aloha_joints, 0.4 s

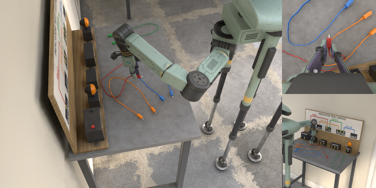R joints -54 100 73 104 70 110 -37, 664 21 930, -14 3 -99, 29 96 -1, 12. Torso joints 587. Base. Camera 763 974 1963, -8 -62 -78, -98 17 -3
[-0.951, 1.747, 1.270, 1.808, 1.228, 1.923, -0.651, 0.10, 0.587, 0.000, 0.000, 0.000]

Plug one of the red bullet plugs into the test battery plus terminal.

[-1.023, 1.864, 1.386, 1.724, 1.308, 1.833, 0.405, 0.00, 0.587, 0.000, 0.000, 0.000]
